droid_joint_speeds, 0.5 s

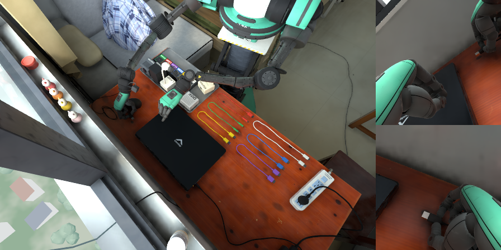R joints 56 39 -37 64 50 -53 34, 693 -325 16, 8 32 -94, 95 -32 -3, 5, tips 19 33 107, 19 58 108, 6 46 62, -10 43 56, -22 42 51. L joints 69 1 -78 75 1 -60 70, 613 -167 63, 41 -11 -90, -87 24 -43, 0, tips 15 -41 124, 21 -51 126, 4 -50 125, -12 -51 122, -28 -89 109. Torso joints 211. Base. Camera 917 175 878, -34 -23 -91, -49 87 -3

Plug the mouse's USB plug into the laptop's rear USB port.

[0.01, -0.16, -0.04, -0.07, -0.04, 0.13, -0.09, 1.00, 0.000, 0.000, 0.000, 0.000, 0.000, 0.000, 0.000, 0.000, 0.000, 0.000, 0.000, 0.000, 0.000, 0.000, 0.000, -0.05, -0.01, -0.02, -0.07, -0.07, 0.06, 0.04, 1.00, 0.000, -0.001, 0.002, 0.000, 0.000, 0.000, 0.000, 0.000, 0.000, 0.000, 0.000, 0.000, 0.000, 0.000, 0.000, 0.000, 0.000, 0.000, 0.000]
